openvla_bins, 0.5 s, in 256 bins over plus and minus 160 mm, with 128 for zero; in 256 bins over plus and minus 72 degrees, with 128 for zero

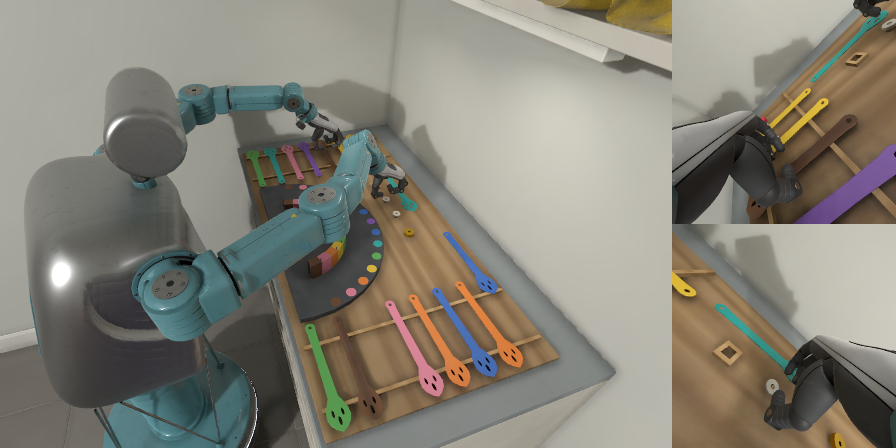R 153 -81 1116, -1 74 67, 95 -21 24, 17, tips 17 25 106, 17 69 107, 6 44 74. L -28 -255 1299, -1 74 68, -95 21 -24, 13, tips 17 -27 106, 18 -66 108, 6 -43 74. Base. Camera 719, 1 -74 -67

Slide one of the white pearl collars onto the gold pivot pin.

126 137 139 128 128 128 46 128 128 128 128 128 128 128 128 128 128 128 128 128 128 128 34 128 128 128 128 128 128 128 128 128 128 128 128
